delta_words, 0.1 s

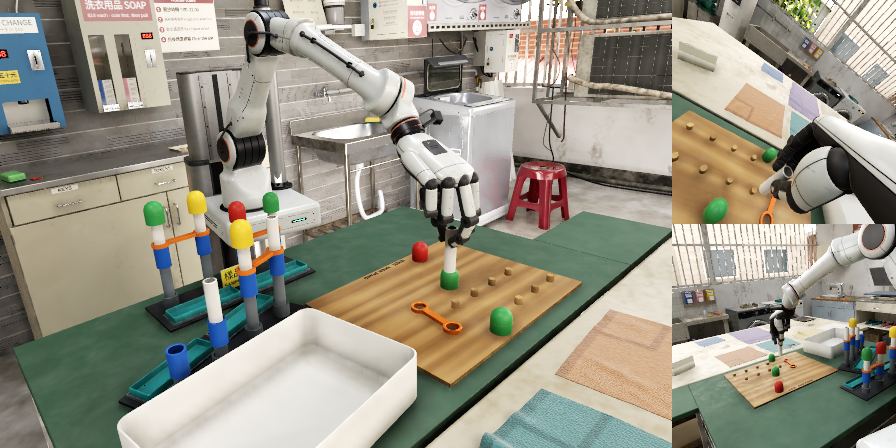R 196 339 847, 4 100 -6, 55 -7 -84, 12, tips 22 51 176, 34 84 178, 9 86 178, -14 57 89, -30 56 79. Base. Camera 1317, -2 34 94, 100 6 0

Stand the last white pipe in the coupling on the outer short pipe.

R left 47 up 8 near 26 tipaway 0 close 12t501510497i499495498m500496498r500501496l500501497 B500500500
